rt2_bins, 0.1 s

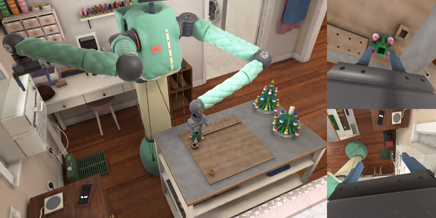R 290 -752 1393, 0 0 -100, 0 -100 0, 110. L 559 -7 874, 0 0 -100, 2 -100 0, 50. Base. Camera 1425 -605 1977, -70 31 -65, 47 88 -9

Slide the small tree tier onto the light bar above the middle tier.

0 128 128 128 128 128 128 0 128 128 125 128 128 128 139 128 128 128
